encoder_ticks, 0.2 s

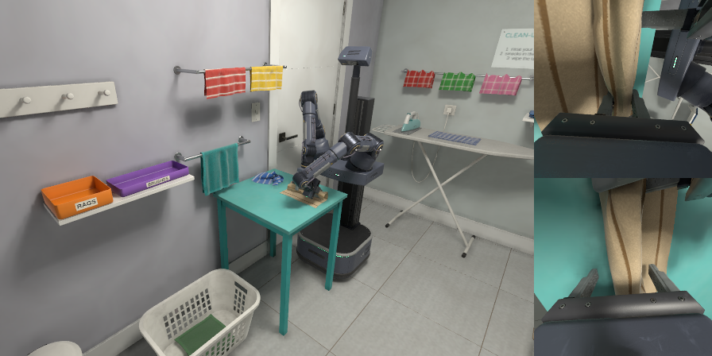R joints -37 51 -12 111 -39 23 -25, 432 -21 27, 21 -1 -98, 98 -3 21, 92. L joints -1 75 12 59 -17 103 -66, 436 98 32, -79 2 -62, -62 1 79, 29. Torso joints 443. Base. Camera 1764 925 796, -67 -62 -40, -68 73 1
1630,2628,1910,3306,1601,2307,1769,92,2033,2904,2187,2714,1858,3215,1301,29,443,0,0,2048

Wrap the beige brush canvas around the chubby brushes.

1630,2628,1910,3306,1601,2307,1769,92,2034,2904,2188,2714,1858,3215,1297,25,443,0,0,2048
